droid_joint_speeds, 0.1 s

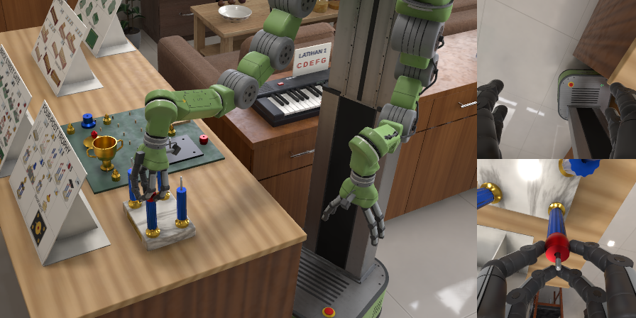R joints 1 29 24 56 141 115 56, 685 -215 942, 26 -2 -97, 10 100 1, 24, tips 18 -18 146, 18 22 146, -18 5 146, -18 -6 146. L joints 10 -36 63 86 118 150 -162, 384 252 908, 0 0 -100, 0 -100 0, 126, tips 18 74 147, 18 -74 147, -18 -74 147, -18 74 147. Torso joints 754. Base. Camera 1532 731 1956, -65 -49 -58, -63 78 4

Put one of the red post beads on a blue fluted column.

[0.00, 0.00, 0.00, 0.00, 0.00, 0.00, 0.00, 0.78, 0.000, -0.042, 0.008, 0.000, 0.049, 0.008, 0.000, 0.051, 0.015, 0.000, -0.051, 0.015, 0.00, 0.00, 0.00, 0.00, 0.00, 0.00, 0.00, 0.00, 0.000, 0.000, 0.000, 0.000, 0.000, 0.000, 0.000, 0.000, 0.000, 0.000, 0.000, 0.000, 0.000, 0.000, 0.000, 0.00]
